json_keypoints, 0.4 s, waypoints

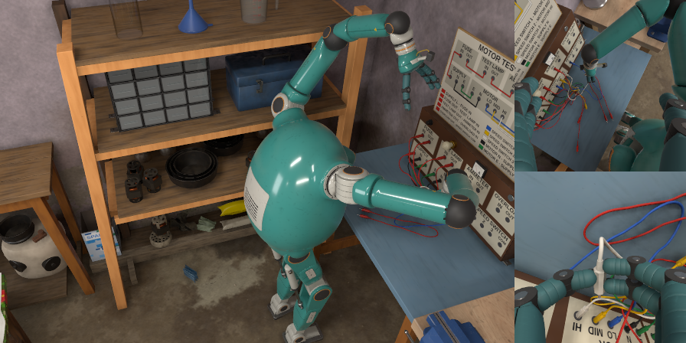R 437 -275 104, 14 16 -98, -55 83 6, 5, tips 0 -12 129, 12 10 130, -12 10 130. L 283 -174 613, 26 -46 -85, -93 -34 -11, 126, tips 0 75 145, 12 -74 147, -12 -74 147. Base. Camera -653 -1091 1350, 29 70 -66, 92 -38 0
{"right": {"points": [419.9, -294.3, 221.1, 443.7, -285.7, 103.1, 429.8, -264.6, 104.6], "thumb": [0.0, -12.1, 129.2], "index": [11.5, 10.3, 129.7], "middle": [-11.5, 10.4, 130.4]}, "left": {"points": [251.2, -119.5, 714.6, 214.6, -198.9, 604.6, 351.1, -149.4, 620.4], "thumb": [0.0, 75.1, 145.4], "index": [11.5, -74.1, 146.5], "middle": [-11.5, -74.1, 146.5]}, "base": [0.0, 0.0, 0.000]}

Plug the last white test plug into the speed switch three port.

{"right": {"points": [443.5, -352.2, 214.4, 466.8, -343.3, 96.6, 457.0, -325.9, 97.7], "thumb": [0.0, -2.1, 122.2], "index": [11.5, 2.3, 124.7], "middle": [-11.5, 2.4, 126.4]}, "left": {"points": [251.1, -119.8, 714.6, 214.4, -199.1, 604.6, 351.0, -149.7, 620.4]}}
